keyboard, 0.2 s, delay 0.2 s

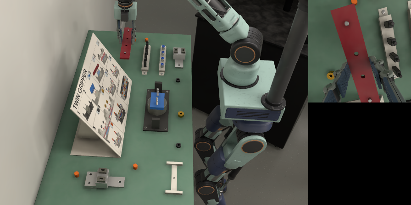R -113 1031 1380, -1 100 -1, 100 1 -5, 43. Base. Camera 1144, 1 73 69, 100 -1 0

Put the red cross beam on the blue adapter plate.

> d14 r17 s40 x10
